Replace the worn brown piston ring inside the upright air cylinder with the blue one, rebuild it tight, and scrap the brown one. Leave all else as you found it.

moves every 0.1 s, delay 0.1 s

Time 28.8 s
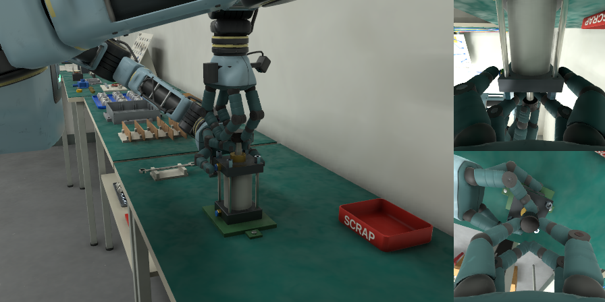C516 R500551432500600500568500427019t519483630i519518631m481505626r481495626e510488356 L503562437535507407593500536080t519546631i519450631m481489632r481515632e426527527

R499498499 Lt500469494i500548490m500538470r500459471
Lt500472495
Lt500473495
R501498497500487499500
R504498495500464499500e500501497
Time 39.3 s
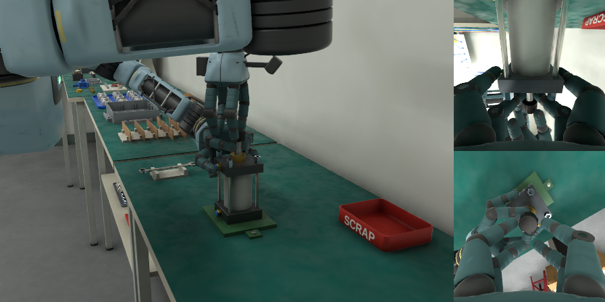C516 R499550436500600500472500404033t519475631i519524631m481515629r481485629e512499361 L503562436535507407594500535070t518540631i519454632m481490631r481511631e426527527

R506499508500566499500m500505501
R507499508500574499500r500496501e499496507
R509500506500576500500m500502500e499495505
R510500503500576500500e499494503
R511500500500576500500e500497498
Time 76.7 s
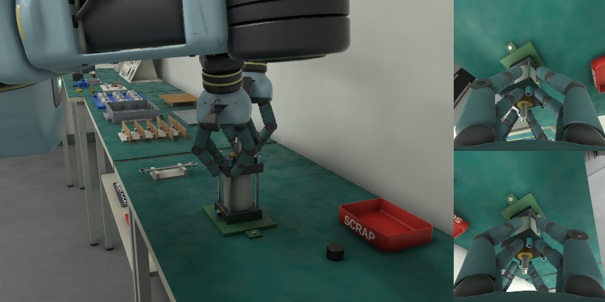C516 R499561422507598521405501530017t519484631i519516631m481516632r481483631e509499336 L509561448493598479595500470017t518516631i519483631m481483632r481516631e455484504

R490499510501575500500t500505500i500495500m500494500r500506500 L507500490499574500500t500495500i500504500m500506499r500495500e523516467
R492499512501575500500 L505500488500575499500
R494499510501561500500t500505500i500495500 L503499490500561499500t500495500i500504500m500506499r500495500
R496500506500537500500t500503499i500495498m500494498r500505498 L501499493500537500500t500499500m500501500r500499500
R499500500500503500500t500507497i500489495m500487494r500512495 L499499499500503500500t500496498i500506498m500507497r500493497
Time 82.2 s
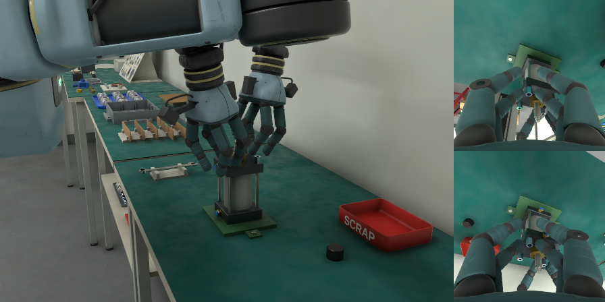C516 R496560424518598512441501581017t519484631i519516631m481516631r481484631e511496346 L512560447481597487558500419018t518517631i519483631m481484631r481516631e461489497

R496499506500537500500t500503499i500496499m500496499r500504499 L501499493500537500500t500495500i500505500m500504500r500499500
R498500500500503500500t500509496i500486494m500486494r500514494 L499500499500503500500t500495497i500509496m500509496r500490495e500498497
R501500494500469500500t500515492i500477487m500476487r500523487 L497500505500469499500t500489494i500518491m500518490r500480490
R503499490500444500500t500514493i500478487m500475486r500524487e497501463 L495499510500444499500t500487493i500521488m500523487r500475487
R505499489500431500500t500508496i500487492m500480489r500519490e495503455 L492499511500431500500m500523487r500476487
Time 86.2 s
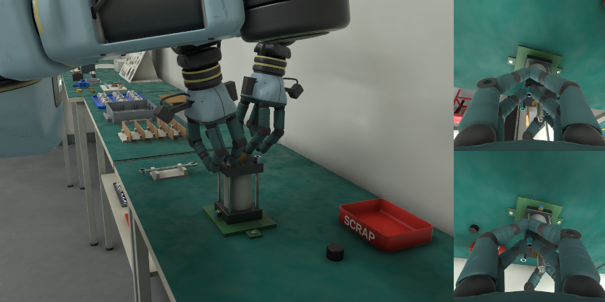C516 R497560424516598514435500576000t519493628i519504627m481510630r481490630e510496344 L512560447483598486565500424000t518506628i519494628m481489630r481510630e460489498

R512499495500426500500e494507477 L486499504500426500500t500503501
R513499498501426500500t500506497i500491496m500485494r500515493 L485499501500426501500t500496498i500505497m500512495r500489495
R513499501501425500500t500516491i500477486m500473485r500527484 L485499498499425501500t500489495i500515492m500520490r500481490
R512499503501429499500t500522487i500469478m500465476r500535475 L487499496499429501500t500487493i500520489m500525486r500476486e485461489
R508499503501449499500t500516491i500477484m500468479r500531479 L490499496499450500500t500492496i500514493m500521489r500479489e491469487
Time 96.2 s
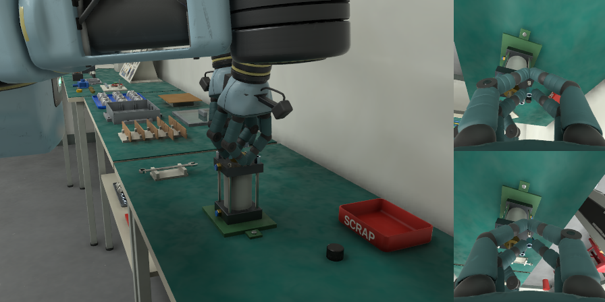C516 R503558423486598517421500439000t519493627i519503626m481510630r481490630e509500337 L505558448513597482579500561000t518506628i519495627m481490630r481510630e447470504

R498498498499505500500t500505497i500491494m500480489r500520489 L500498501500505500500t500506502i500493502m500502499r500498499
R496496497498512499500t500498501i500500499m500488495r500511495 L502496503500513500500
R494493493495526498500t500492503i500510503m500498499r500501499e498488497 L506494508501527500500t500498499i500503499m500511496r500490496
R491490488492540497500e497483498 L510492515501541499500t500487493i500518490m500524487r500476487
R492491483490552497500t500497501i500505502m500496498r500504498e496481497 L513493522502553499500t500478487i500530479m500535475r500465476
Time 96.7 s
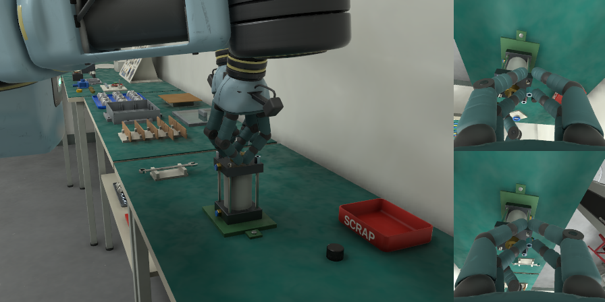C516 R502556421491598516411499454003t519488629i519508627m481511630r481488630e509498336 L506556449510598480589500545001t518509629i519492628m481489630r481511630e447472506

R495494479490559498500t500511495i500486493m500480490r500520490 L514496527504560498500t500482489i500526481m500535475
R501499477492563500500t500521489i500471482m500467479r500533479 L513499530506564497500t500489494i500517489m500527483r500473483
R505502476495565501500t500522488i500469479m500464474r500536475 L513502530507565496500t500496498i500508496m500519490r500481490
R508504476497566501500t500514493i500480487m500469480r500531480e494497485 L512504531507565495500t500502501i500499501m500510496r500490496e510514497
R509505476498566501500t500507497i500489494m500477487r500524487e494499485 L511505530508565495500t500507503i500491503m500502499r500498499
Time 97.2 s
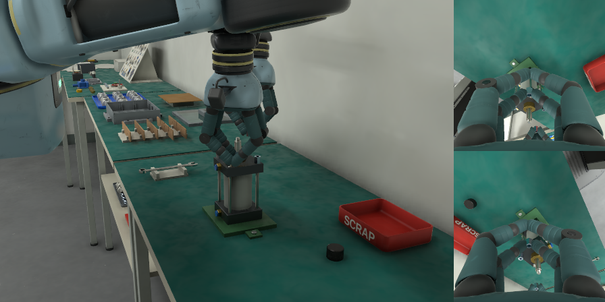C516 R502555413502600508408499538000t519493627i519503625m481509630r481490630e507493333 L512555461496599485592497461000t519507627i519495626m481490630r481510630e450483509

R509512478498560501500t500501500i500498499m500485493r500515493e495501488 L509511528508559495500i500491503
R507521481498552502500t500495502i500507503m500494498r500506498e497505492 L508520524507551496500t500503501i500495501m500505498r500496498
R505536487497538503500t500492503i500510504m500498500r500502500e502514498 L505535518506537496500t500489495i500515493m500520490r500480490
R503550492497523503500t500495502i500507503m500496499r500504499e505518503 L503550511504523496500t500479489i500530482m500533479r500467479
R501558496498511503500t500508496i500488494m500480490r500520490 L500558505503511496500t500478487i500531479m500536474r500464474
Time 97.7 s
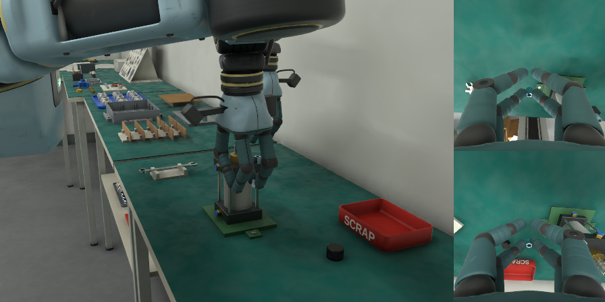C516 R506564404503600502459499591006t519487629i519509628m481511631r481488631e505494328 L516564471495600498541500409000t519507627i519494626m481490630r481510630e453488508

R500559498499504502500t500521489i500472482m500467478r500533479 L499559502502504496500t500486492i500521486m500532479r500469480
R499550499t500522487i500470478m500464473r500536474 L499550500t500492496i500512493m500524487r500477487
R498539500t500514492i500481486m500469478r500532479 L498538499t500498499i500503498m500515493r500485493
R498525500t500507496i500489493m500476486r500524486 L498525500500500500500t500505502i500494502m500506498r500494498
R499516500t500502499i500497498m500483491r500517491 L498516500t500507503i500490504m500502499r500498500
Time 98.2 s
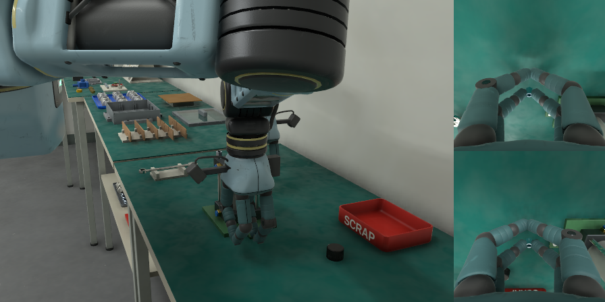C516 R506585404500600500465500594000t519493627i519503625m481509630r481490630e507504332 L516585472499600500535500406000t519507627i519495626m481490630r481510630e456498507

R499508500501500499500t500499500i500500499m500487493r500514493 L499508500t500508502i500490503m500501499r500499499
Rt500492503i500509503m500497498r500504498 Lt500508502i500490503m500497500r500503500
R499500500500500499500t500486504i500518505m500507500r500494500 Lt500508501i500491502m500494500r500507500
Ri500518506m500509501r500492501 Lt500506501m500493501r500507501
Rt500493502i500512504m500509501r500491501 Li500496501
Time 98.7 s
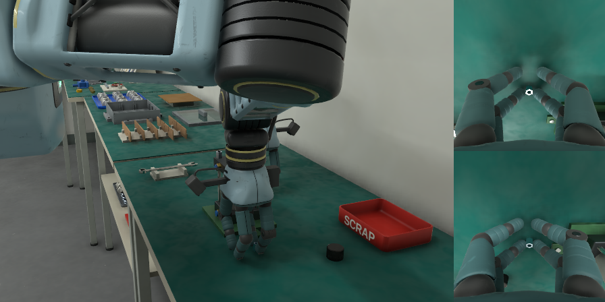C516 R506588404501600501465500594016t519482630i519514628m481513630r481487630e508506332 L516588472498600500535501406021t518519631i519482630m481485631r481515631e457500507

Rt500498501i500505502m500505501r500495501 Lm500497500
Rt500501500i500501500 Lt500499500i500500501
Ri500499500 L499500500t500499500
Li500501500
Rt500501500
Ri500499500 Lt500499500i500501500
Rt500501500
R499498500m500498500r500502500 L499497500i500502500m500502500r500497499
R499491500t500506498i500492497m500490497r500509497 L498491500t500496499i500507498m500507498r500492498
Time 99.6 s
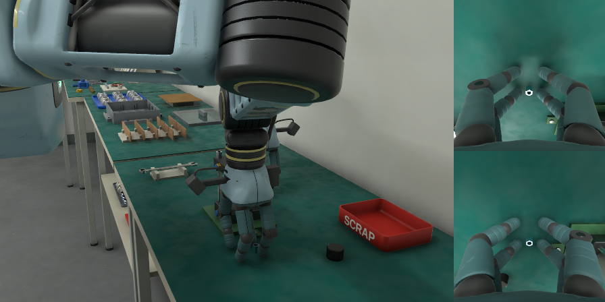C516 R506588404501600500465500594024t519480631i519520631m481519631r481480631e508506332 L516588472498600500535501406022t518519631i519480631m481481631r481519631e457500507

R502482500500501501500t500501500i500499500m500498500r500502500 L495482500499503499500t500499500i500502500m500501500r500498500
R510468500500503503500t500506498i500491497m500491497r500509497 L487470501499508497500i500499500r500502500
R521456500499506505500t500499501i500501501m500504501r500497501e498482498 L477460502500516495500i500498501r500504501
R533448501498510508500 L464453504500525492500
R541445502497512511500 L454450504499532490500
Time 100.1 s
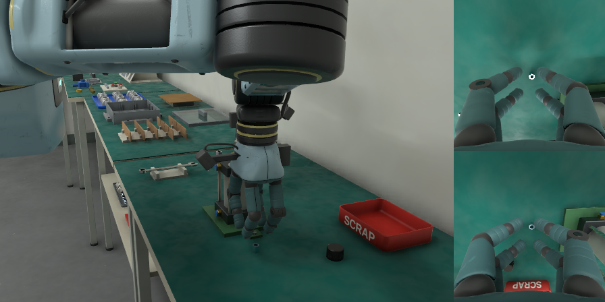C516 R511577404498600500469499595015t519484630i519515630m481514630r481486630e507502330 L512578472502600499525499403019t518518631i519482631m481483631r481517631e453495511

R546445502497514513500i500502501 L447450505499536489500
R543447506497517514500 L446451503499538489500
R532455515499524514500 L450454497499537489500
R515466528500533515500e507492529 L458461487499534489500
R495480542502543516500e506497525 L471472470498528490500e476495507
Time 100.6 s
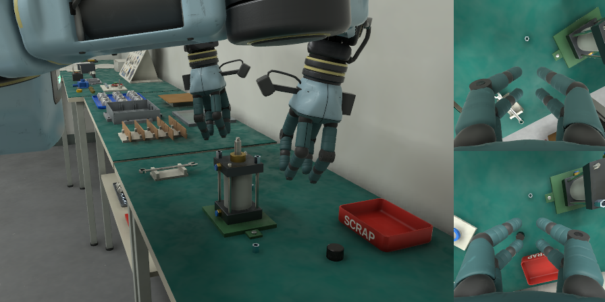C516 R527556407478598500494498600019t519482631i519517631m481518631r481483631e508496335 L492558473518598493474498403020t518518631i519482631m481482631r481518631e430485526

R481491550503549515500e504500519 L484483454497522491500e502492495
R473498549504548513500 L496491441496517491500e523488486
R472502540503541511500 L503497436495515492500e535490480
R477503526503529507500 L507500441495514493500e537494478
R483503514502517504500 L510502452496513495500e532498481
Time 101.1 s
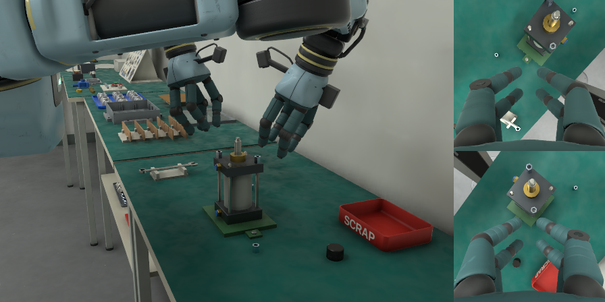C516 R519553426466592522554500584019t519482631i519518631m481518631r481483631e510495342 L488552453528595483447500415020t518518631i519482631m481482631r481518631e429482525

L510502469497511497500e523502486
R495501502501503500500 L509502483498508498500
hold
L502501497
hold
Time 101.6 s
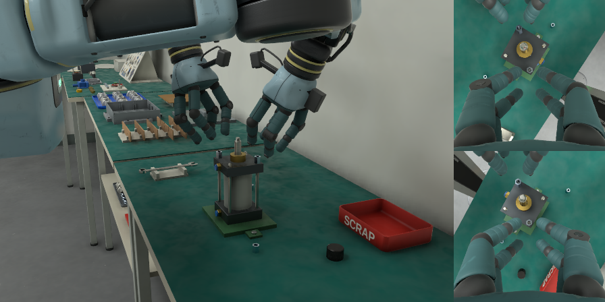C516 R516553428467591527563500578019t519482631i519518631m481518631r481483631e510496341 L492553442529593477437500423020t518518631i519482631m481482631r481518631e439481519

hold
hold
R499504500500496500500 L498504499500496500500
R500509501500491500500 L498509499500491500500
R501516502500486500500 L497517497500485500500
R501521503499483500500t500505500i500496500m500495500r500504500 L497522497500482500500t500496500i500505500m500504500r500495500
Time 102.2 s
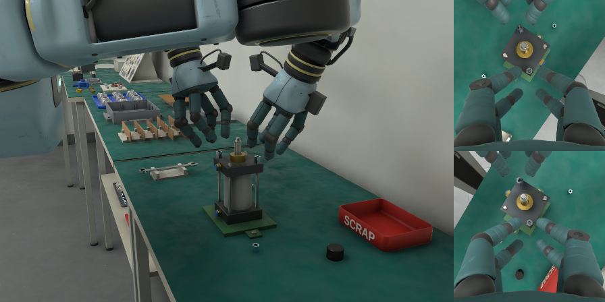C516 R516555429466591525558500581019t519482631i519518631m481518631r481483631e510496342 L492555442530593478441500419020t518518631i519482631m481482631r481518631e440481519

R501520502499485500500 L497521497500485499500
R500516501500490500500t500505500i500496500m500495500r500504500 L498516498500490499500t500496500i500505500m500504500r500495500
R499508500500495500500t500504500i500496500m500495500r500504500 L498508499500495500500t500496500i500505500m500504500r500495500
R498503501500493500500t500501500i500499500m500499500r500501500 L498503498500493500500t500498500i500502500m500502500r500499500
R500500504500478499500t500506497i500491496m500491496r500509496 L497501495500478500500t500493497i500512495m500511496r500488495
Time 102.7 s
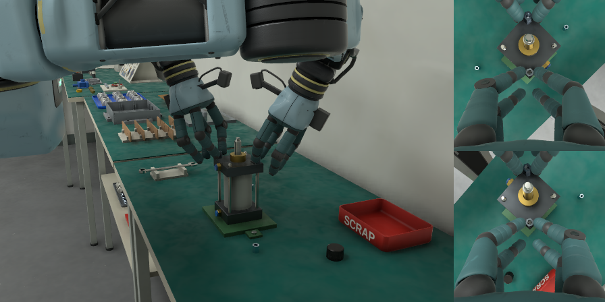C516 R517562429462590518544501590009t519488631i519513631m481512631r481487631e511501348 L491562441533593483456500410009t518513631i519488631m481487631r481512631e444482516

R501500509500459499500t500512494i500481491m500482491r500518491e502503543 L497500492500459500500t500485493i500525487m500523488r500476487e523491472
R500500511500445500500t500516492i500475487m500477487r500523487e500503557 L498500489500445500500t500480489i500532480m500529482r500470481e531490460
R499499512500439500500t500516492i500475486m500481488r500520489e496502562 L499499488500439499500t500483491i500529482m500522486r500478485e533491452
R496499512500437500500i500475486m500481488r500519489e492503560 L501499487500437499500i500527484m500521487r500479487
R495499511500440500500e489501552 L503499488500440499500t500484492
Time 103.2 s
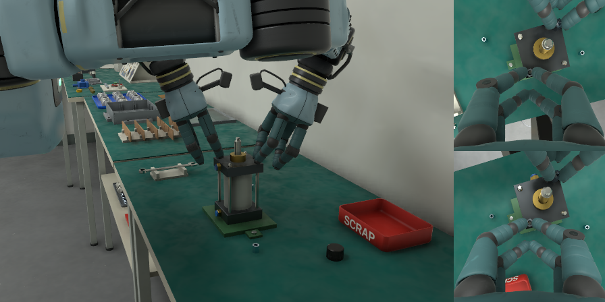C516 R517562432458591492482500598004t519491630i519511630m481505628r481495628e512502364 L491562438536593507518500402004t518511630i519491630m481494628r481504628e453480504

R495499508500458500500e491500535 L502499491500457499500i500526485m500520488r500480488
Rt500512495i500481490m500485492r500515492 L501499495t500488494i500520489m500516491r500484491
Rt500504498i500493497m500495497r500505497 L500499498500493499500t500496498i500507497m500505497r500495497
R499499499500504499500t500499500i500501500m500501500r500499500 L499499500500504500500t500501500i500499500m500499500r500501500
R501499495500525499500t500497500i500503500m500503500r500497500 L497499504500525500500t500503500i500497500m500497500r500503500
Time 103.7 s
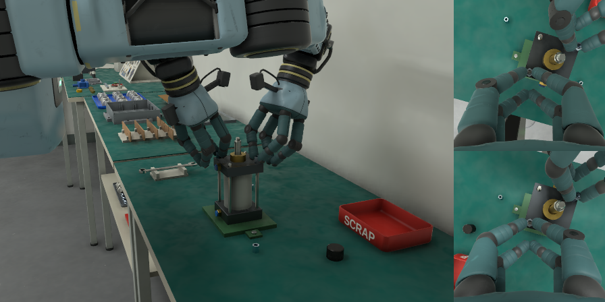C516 R516562434466590474440500580006t519490630i519511630m481506628r481494628e509502377 L492562436530593523560500420006t518511630i519489631m481493628r481505628e460480492

R503499491500548500500t500496500i500504500m500504500r500496500e508500461 L495499508500548500500t500505500i500496500m500496500r500504500
R502500487500564500500e510499446 L496500512500565500500
R501499485500571500500m500504501r500497501e507497435 L497500513500572500500t500501501i500497500m500496501r500505501
R497499485500574500500t500498501i500502501m500505502r500495502e501495427 L499500514499573500500t500501501i500497500m500495502r500507502
R495499485501575501500t500498501m500506502r500494502e495492427 L502499513499574500500t500501501m500494502r500507502
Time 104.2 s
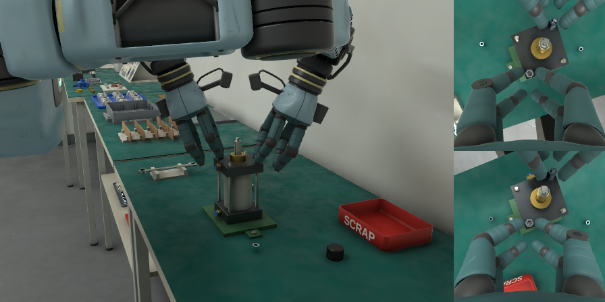C516 R517562431459591503509501600014t518485630i519515630m481511629r481489628e512501362 L491562440537593496490500400015t518515630i519485631m481488629r481510629e452480506

R492499486501575501500t500498501i500502501m500505502r500495502 L506499512499574499500t500502500i500498500
R489499488501575501500t500504500i500496500m500498501r500501501 L509499511500574499500t500496500i500505500m500502501r500498501
R487499491501575501500m500497501r500502501 L512499508500575499500t500496501i500505501
R485499494502570501500i500495500r500503501 L512499506499571499500i500504500
R489499497502549501500t500503500i500496500m500497500r500504500 L508499503498551500500t500498500
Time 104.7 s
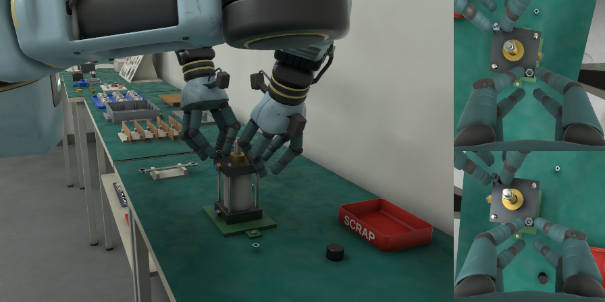C516 R514562427485591538592500539010t518487631i519513631m481513631r481487631e508496335 L494562443514593467408500460011t518513631i519487631m481487631r481513631e441488520

R494499500501522501500t500505498i500492496m500492496r500508496 L503500501498523500500t500494497i500509496m500509496r500491496
R502499502500485501500t500513494i500481490m500481490r500519490e503503506 L496500499500486499500t500487493i500519490m500519490r500481490
R508499503499455500500t500517491i500474485m500475485r500524486 L490500497501455499500t500482491i500527485m500526485r500474485
R510499506500436500500i500476486m500480488r500520488 L487499495501436499500m500521488r500479488
R510499508501428501500t500518491i500474485m500478487r500521487 L487499492500428500500t500481491i500528484m500523486r500477486e502466486
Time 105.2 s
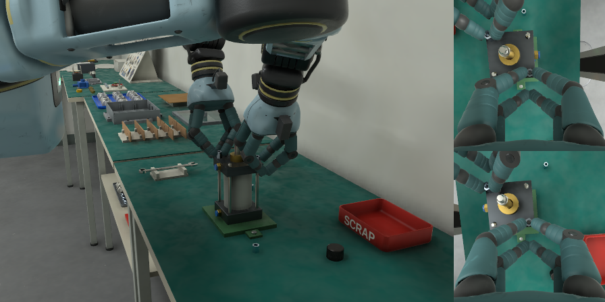C516 R514562427485591538593500538004t518489630i519510630m481505628r481494628e507495332 L494562443514593466408500461004t518511630i519490630m481495628r481505628e442491521

R508499511501426502500i500473484m500478486r500522486 L489499489499426500500t500481490i500528483e515469475
R506499513501425501500t500519491m500477486 L491499487499426500500e526474464
R502498515501425501500m500478486 L494499486499425499500t500482491e534482455
R498498515501425500500e499504575 L497499485499425499500i500527484m500522487r500478487e538489448
R493498516500425500500t501513493i500475486m500480488r500521488e492502572 L500498485500425498500e538495443
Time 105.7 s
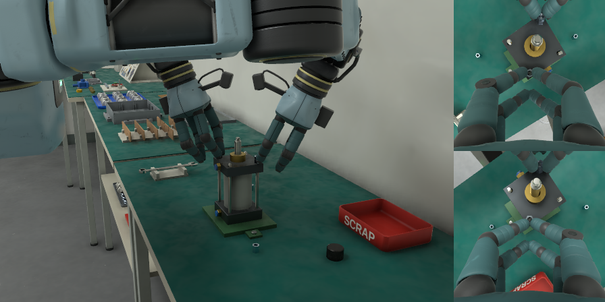C516 R518562431458591505512500599000t518493629i519509629m481504628r481494628e512501355 L491562440536593496488500401004t518510630i519490630m481495628r481505628e448479510

R490498514500429499500t501511494i500477487m500482489r500519489e488500563 L502498486500429499500e534501445
R490498508500450500500t501510495i500479488m500483490r500517490e490499541 L502499490500449499500
R492499503t501507496i500484492m500487493r500513493e494499521 L500499494t501487494i500520490m500516491r500484491
Rt500503499i500495498m500496498r500504498e498501508 L499499497500491500500t500496498i500507497m500506497r500494497
R496499497499502499500t500500499i500501500m500501500r500499500 L498498499500503500500t500501500i500499500m500499500r500501500
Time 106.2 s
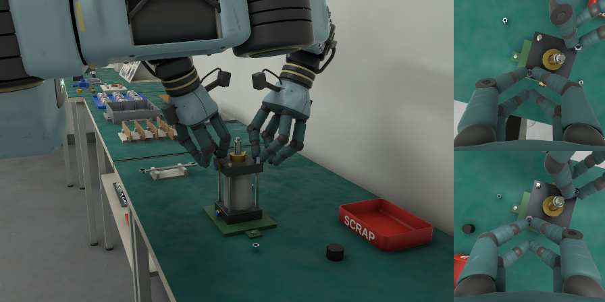C516 R517562435465590475441499581001t518492629i519509630m481505628r481494628e509501377 L492562436530593522559500420004t518510630i519490630m481494628r481505628e459478491

R498499493499524499500t500498500i500503500m500503500r500497500 L496499503500525500500t500503500i500497500m500497500r500503500
R500499488500548499500t501497500i500505500m500504500r500496500e510501462 L495499508500547500500t500504500i500496500m500496500r500504500
R501500485500565499500e510498442 L495500512500564500500
R500500484500572499500e507497433 L497500514500571500500t500501500e463506556
R498500485500574500500e501495430 L500500514500574500500t500501501i500498500m500495501r500505501e461510553
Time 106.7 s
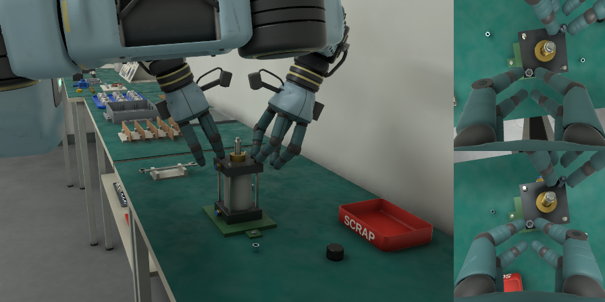C516 R517562432459591495488500599011t518488629i519514630m481509628r481490628e511501367 L491562438537593504511500401013t518515630i519485630m481490629r481509629e454478501

R496499486500575501500t500499500m500503501r500498501e495494428 L503499514500574500500t500502501i500498501m500494502r500507502
R493499487500575501500t500497501i500502501m500505502r500496502e490491434 L506499512499574500500t500503501i500498501m500494502
R490499488501575501500t500501502i500498501m500501503r500499503e486487442 L509499510499574499500t500496501i500504501m500501502r500499502
R487499491501574500500 L511499508499575499500t500496500i500505500r500497501
R485498493501570501500i500496501m500497501r500502501 L512499506499571499500t500495500i500506500m500504500r500496500
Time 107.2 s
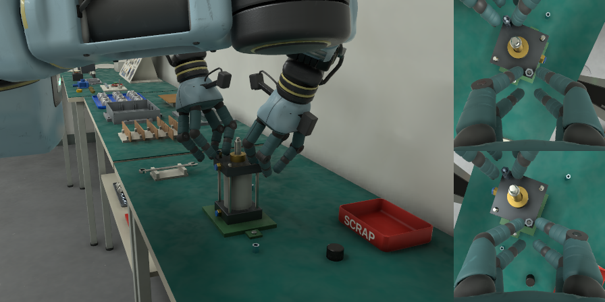C516 R515562427477591533582500558012t518487631i519515631m481513631r481487631e509498339 L493562443521593470419499441013t518515631i519485631m481486631r481514631e441484519

R488499497502549501500t501500500i500498500m500499500r500501500 L508500503499551499500t501497499i500505499m500504499r500496499
R494499500501522501500t500504498i500494497m500493497r500507497 L503500501499523500500t501490495i500515493m500514493r500486493
R502499501500485501500t500509496i500486494m500487494r500514494 L496500499500486499500t500483492i500524486m500523487r500477487
R508499503499456501500t500511495i500484492m500485492r500516492 L490499497501455499500t500484492i500524486m500521488r500479488
R510499505500436500500t500512494i500482491m500485492r500515492e514516534 L487498495500436499500t500484492
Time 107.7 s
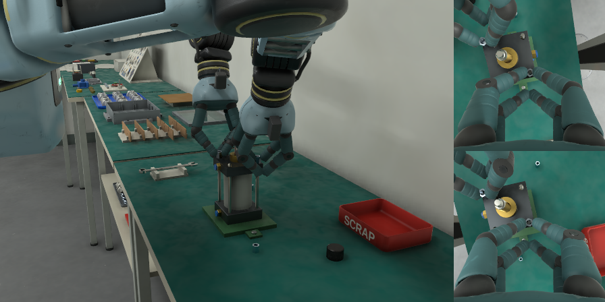C516 R513562427491591540598500521006t518489630i519511630m481506629r481494629e506494330 L495562444508593464402500478004t519511630i519491630m481494628r481505628e443492520

R510499509501428501500t500513494i500481490m500484491r500516491e516517548 L487498492499428500500t500483492i500524486m500519489r500481489
R508499511501426501500t500513494e514513558 L489499489499426500500i500525486
R506498513501425501500t500514493i500480489m500483490r500517490e510512566 L491499487499426500500m500520489r500480489
R503498514501425500500e505509572 L494498486499425499500
R500498515501425500500e498507572 L497498485499425499500
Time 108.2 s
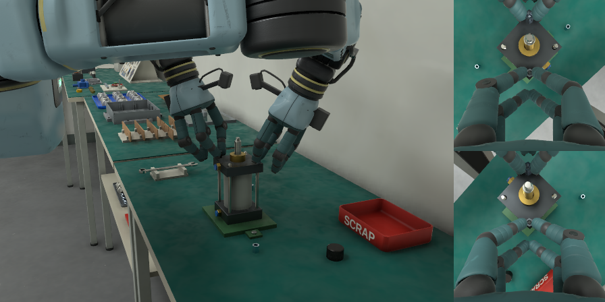C516 R517562430460591513533501594004t519490630i519510630m481505628r481494628e511500349 L491562441534593488467500406004t519510630i519490630m481495628r481505628e445480513

R496498514501425500500e493504571 L500498485500425499500t500484492i500524486m500519489r500481489
R494498513500430500500i500479489m500482490r500518490e489502563 L502499486500429499500t500485493i500523487m500518490r500482490
R494498509500450500500i500478488m500482489e490499542 L502499490500449499500m500517490r500483490
Rt500511495i500483491m500486492r500514492 Lt500489495i500517491m500513493r500487493
R498498501500491499500t500504499i500494498m500495498r500505498 L499499497500492499500t500496499i500506498m500504498r500496498
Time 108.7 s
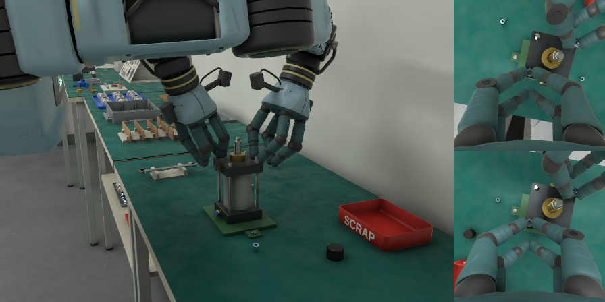C516 R516562434464590476444499583004t518490630i519510630m481505628r481494628e509502375 L492562436530593521557500418004t518510630i519490630m481494628r481505628e458476492

R499498499500499499500t500499500i500501500m500501500r500499500 Lt500501500i500499500m500499500r500501500
Rt500497500i500504500m500503500r500497500 Lt500503500i500497500m500497500r500503500
R499499499500501499500t500496500i500505500m500504500r500496500 Lt500505500i500496500m500495500r500505500
Li500497499
Ri500502500m500506501r500495501 Lt500502500m500496500r500504500
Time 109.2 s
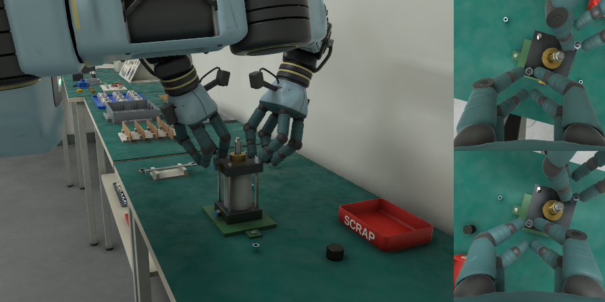C516 R516561434466591475441500581012t518486630i519515630m481509629r481491629e509501377 L491561436530593522559500420012t518514630i519486631m481490629r481509629e459476490

Rt500498500i500501500m500506501r500494501 Lt500501500i500498500m500495501r500505501
Ri500501501m500506502r500494502 Lt500502501i500498501m500495502r500506502
R500500497500513500500t500498501i500502501m500505502 L498499503500513500500i500498501m500495502r500505502
R502500493500535500500r500497501 L497499507500536500500r500504501
R503501488500556500500e510502454 L496500512500556500500i500499500
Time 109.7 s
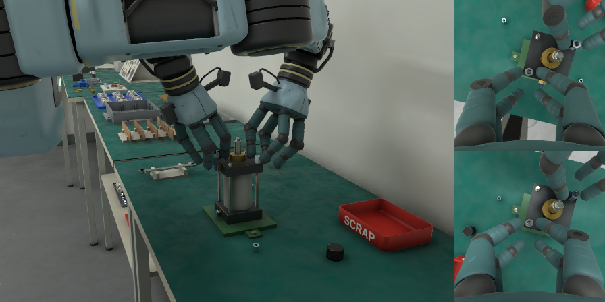C516 R516562434464591478447500585018t518483631i519517631m481516631r481484631e509501376 L492561436532593520553500415018t518517631i519483631m481484630r481516630e459476491

R502500486500568500500e509499440 L496500513500568500500i500499500
R499499485500573500500m500501500r500499500e504495430 L498499514500573500500m500499500
R496499485500575500500e498492428 L501499513500574500500
R493499486500575501500 L504499513500574500500
R491499487501575501500 L508499511499574500500
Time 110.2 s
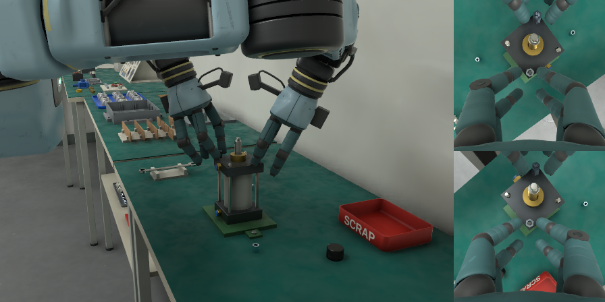C516 R517562429463591516540500591019t518483631i519517631m481517631r481483631e512500352 L491562441533593485460500408019t518518631i519482631m481482631r481517631e446478511

R488499490501574501500t500506500i500495500m500494500r500504500 L510499510499574499500t500495500i500505500m500504501r500496501
R486499492501574501500e484480459 L512500507499575499500
R486499496502560501500i500495500r500504500 L510500505499562499500t500495500i500505500m500505500r500496500
R491499499502537501500t500503500i500495500m500496500r500504500 L506500503499539500500t500496500i500505500m500505500r500495500
R498500501501503501500t500502499i500498499m500497499r500502499 L500499500499504500500t500494497i500508496m500509496r500491496
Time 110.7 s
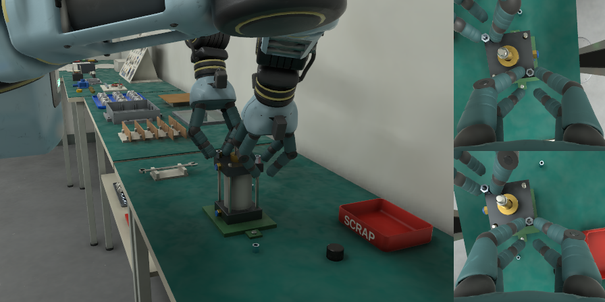C516 R513562426494591541599500516009t518488631i519513631m481512631r481486631e506494331 L495562444506593464401499484010t518513631i519487631m481486631r481514631e442490520

R505500502500469500500t500508497i500489495m500488495r500510496 L493499498500469499500t500488494i500518491m500518491r500482491
R510500504499444500500t500513493i500481490m500481490r500518491 L489499496501444499500t500489494i500515492m500515492r500486492e489471499
R511499507500431500500t500514493i500481490m500482490r500518491 L487499493500431499500t500488494i500516492m500513493r500488493e496463489
R510499510500427501500i500481491m500486492r500514493 L488499490499427500500t500485492i500521488m500517490r500483490e507463478
R508499512501425501500t500513494i500480490r500514493 L490498488499426500500t500483491i500524485m500520487r500480488
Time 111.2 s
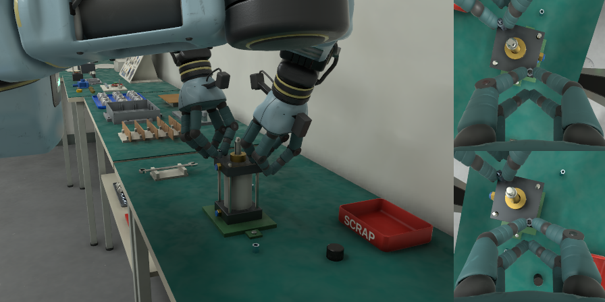C516 R516562427473591531576501565004t518490630i519511630m481504628r481493628e508497336 L492562443524593473424501435005t518511630i519490630m481494628r481506628e441485519

R504499514501425501500t500514494i500479490m500485492r500515492 L493498487499425499500t500482491i500526484m500522486r500479487
R501498515501425501500e501507573 L496498486499425499500t500481490i500527483m500523485r500478486
R498498515501426500500e495502572 L499498485499425498500i500528483
R495499514501426500500e490500568 L502498485499425499500
R494499511500439499500t500512495i500480490m500487493r500514493 L503498488500438499500t501481490
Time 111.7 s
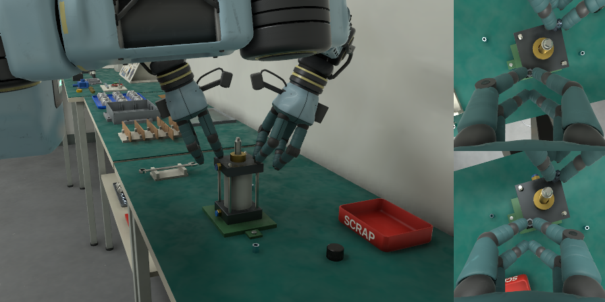C516 R517562432458590491479500598004t518491630i519511631m481504628r481493628e512501364 L491562438536593507520500402004t518510629i519491630m481495628r481505627e452475502

R495499507500462499500t500511495i500481491r500513494 L502498492500461499500
Rt500506498i500490496m500494497r500506497 L500498496500483499500t500490496i500515493m500512494r500488494
R498499500500496499500t500501500i500501500m500499500r500500499 L499498499500496500500t499500500i500501500m500499500r500499500
R499499497500513499500t500498500i500503500m500502500r500498500 L498498502500513500500t500502500i500498500m500498500r500502500
R502499492500537499500t500497499i500504500m500504500r500496500 L496499506500536500500t500504500i500497500m500496500r500504500
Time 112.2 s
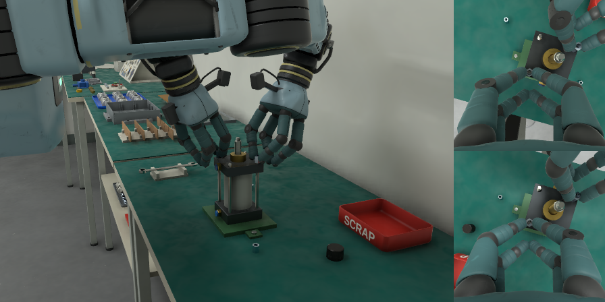C516 R516562434465590475440500580007t518489631i519512631m481505629r481492629e509501377 L492561436530593522559500420006t517511630i519489631m481493628r481506628e459475489

R503500488500558499500t500495500i500506500m500508501r500495501e510499452 L495500511500557500500i500498499e475500546
R503500486500569499500t501494500i500504500m500509502r500494502e509497439 L496500513499569500500e466504555
R500499485500573500500t501496500m500508502r500494502e504494431 L498500514500573500500i500499499m500498500r500502500e462508557
R497499485500574500500i500501500m500506501e498492428 L501499514500574500500t500502501i500497501m500495502r500505502
R493499485500575501500r500497501 L504499513500574500500t501502501i500497501m500494502r500506502
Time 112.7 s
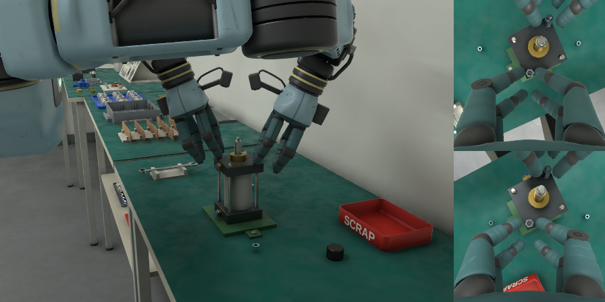C516 R517562431459591508519500598018t519482631i519517631m481514630r481485630e512501359 L491562440536593492480500402013t518515630i519486630m481490628r481510628e449476506

R491499487501575501500 L507499511499574500500t501503501i500497501m500494502r500506502
R488499489501575501500t500504500i500496500m500496500r500504500 L510500509499574499500t501496501i500503501m500501502r500499502
R486498492501574500500m500496500r500504500e484480459 L512500507499575499500t500496500m500502501r500498501
R486498495502561501500i500496500r500504500e487480475 L511499504499562499500t500495500i500504500m500504501r500497501
R490498498502537501500t500503500i500496500m500496500r500504500 L506499502499539499500t500499500i500501500m500501500r500500501
